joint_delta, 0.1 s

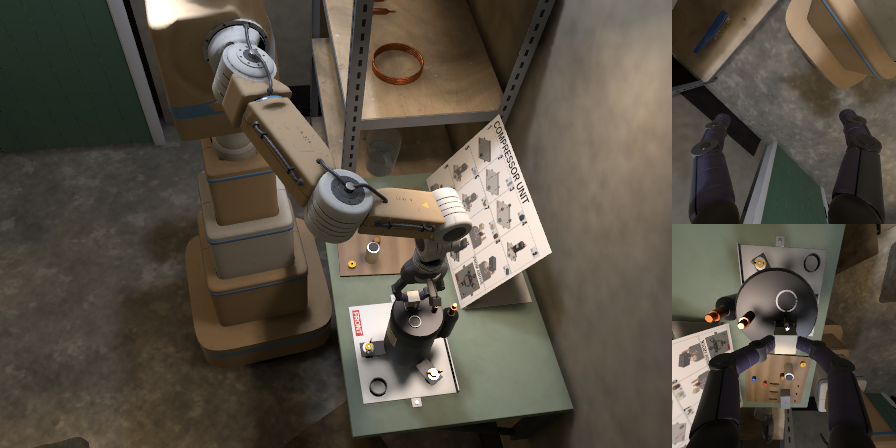R joints 69 74 -87 78 -73 -2 -80, 302 -571 1049, -3 -1 -100, -99 12 2, 18, tips 0 -16 144, 0 19 146. L joints -31 4 8 66 -5 -31 45, 40 355 727, 7 6 -100, -69 -72 -9, 126, tips 0 74 146, 0 -73 147. Torso joints 745. Base. Camera -40 -1059 2181, 17 52 -84, 97 -25 4

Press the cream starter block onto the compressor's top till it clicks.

R492495497495508497500485t500534479i500447457 L500500500500500500500500t500501500i500500500 B500500500
